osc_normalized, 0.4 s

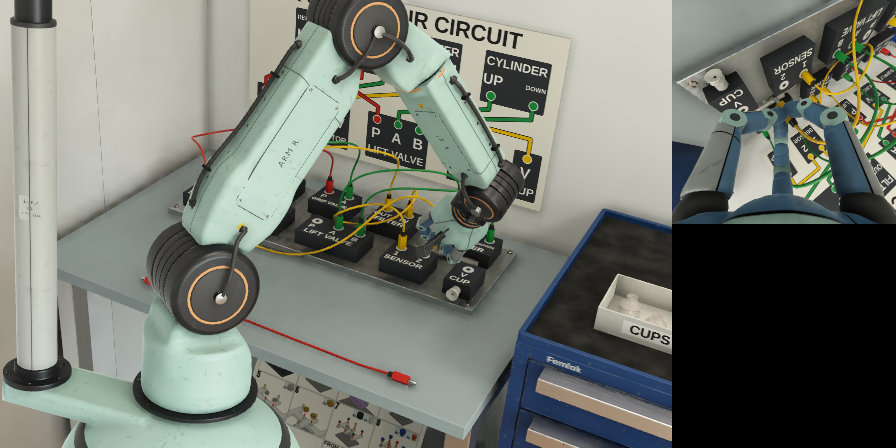R 431 -230 112, 58 35 -74, 60 43 68, 2, tips 0 -5 141, 11 2 143, -10 1 144. Base. Camera -994 -445 934, 84 24 -49, 30 -95 6

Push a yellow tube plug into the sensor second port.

[0.230, 0.137, -0.126, 0.000, 0.000, 0.000, 0.85, 0.000, 0.000, 0.000, 0.000, 0.000, 0.000, 0.000, 0.000, 0.000, 0.000, 0.000, 0.000]
